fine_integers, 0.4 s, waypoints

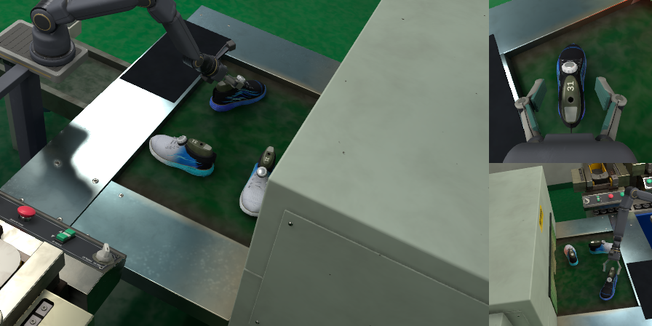R 566 330 118, 33 69 -65, 90 -44 0, 80. Camera 1126 -1209 1474, -19 66 -73, 89 43 15
56574,33000,11792,-21237,-13234,-9836,7996

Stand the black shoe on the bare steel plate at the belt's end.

57422,34930,8392,-21242,-13227,-9847,6599
